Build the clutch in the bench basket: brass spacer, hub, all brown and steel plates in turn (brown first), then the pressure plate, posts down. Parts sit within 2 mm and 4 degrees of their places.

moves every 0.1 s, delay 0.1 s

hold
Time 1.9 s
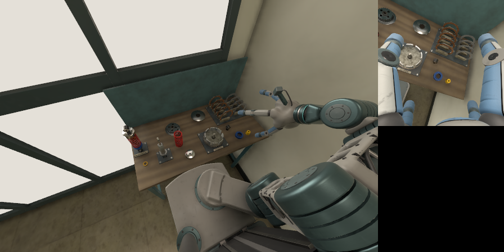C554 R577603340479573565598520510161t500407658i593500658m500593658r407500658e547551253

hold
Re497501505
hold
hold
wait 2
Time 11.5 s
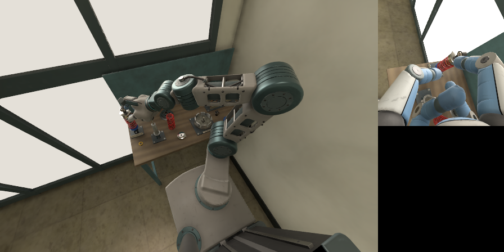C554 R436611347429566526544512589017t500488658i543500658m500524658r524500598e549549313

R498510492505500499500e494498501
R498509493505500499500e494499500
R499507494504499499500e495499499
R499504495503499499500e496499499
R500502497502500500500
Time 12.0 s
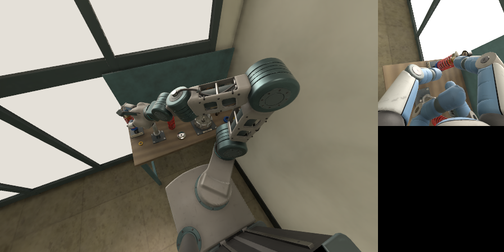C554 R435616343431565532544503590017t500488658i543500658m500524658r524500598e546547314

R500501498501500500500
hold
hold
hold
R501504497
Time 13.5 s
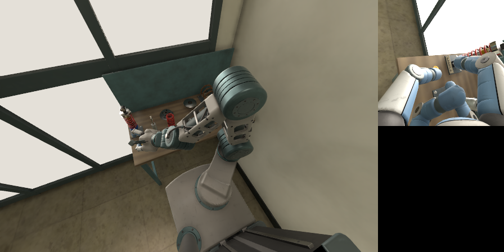C554 R437648332431564534544500590017t500488658i543500658m500524658r524500598e525550309

R497542516
R495537519
R495530520
R497521515
R498513510
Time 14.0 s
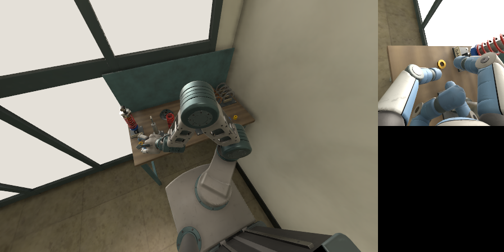C554 R436669339431564533544500590017t500488658i543500658m500524658r524500598e504561311

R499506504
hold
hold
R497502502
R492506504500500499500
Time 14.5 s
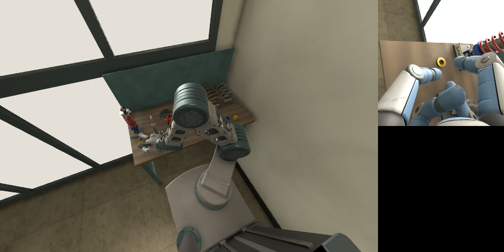C554 R435673342431564533544500590017t500488658i543500658m500524658r524500598e501563313

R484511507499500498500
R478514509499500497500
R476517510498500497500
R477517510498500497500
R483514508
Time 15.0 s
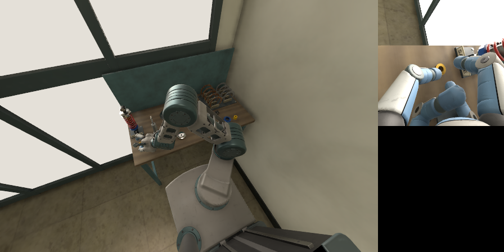C554 R426679346434567532544500590017t500488658i543500658m500524658r524500598e493568317

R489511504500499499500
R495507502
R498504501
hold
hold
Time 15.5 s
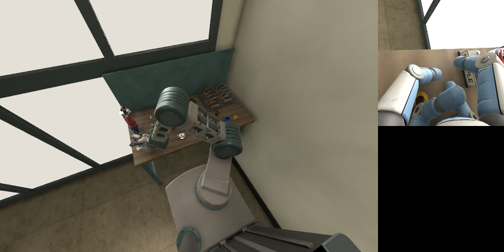C554 R421684348435569531543500590017t500488658i543500658m500524658r524500598e487572320

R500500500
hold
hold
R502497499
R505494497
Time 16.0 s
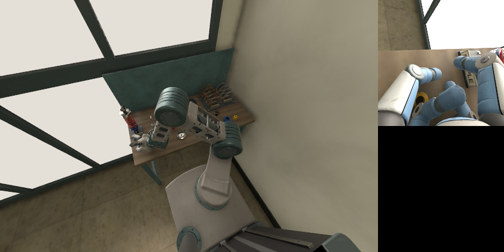C554 R421684348435569531543500590017t500488658i543500658m500524658r524500598e487572320

R510492494
R514492490500499500500
R518495486500498500500
R519498484500497500500
R516502487
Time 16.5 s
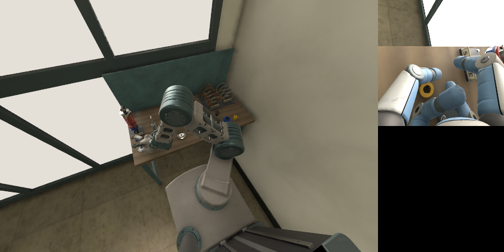C554 R427681344434569530542500591017t500488658i543500658m500524658r524500598e491568317

R511505490500498500500
R505507495
R501507499
R499505500
R499504500
